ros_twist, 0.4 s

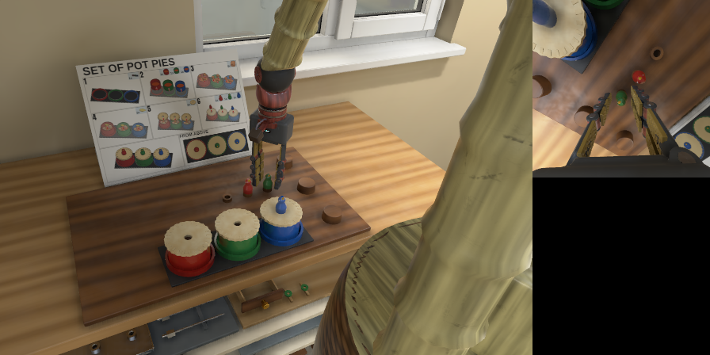R 635 25 50, 0 -1 -100, 69 72 0, 40. Base. Camera -113 337 651, 74 -31 -59, -34 -94 6

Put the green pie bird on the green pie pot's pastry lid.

twist: {linear: {x: 0.000, y: 0.000, z: -0.007}, angular: {x: 0.00, y: 0.00, z: 0.00}}
gripper: {position: 0.020}
cmd_vel: {linear: {x: 0.000, y: 0.000}, angular: {z: 0.000}}
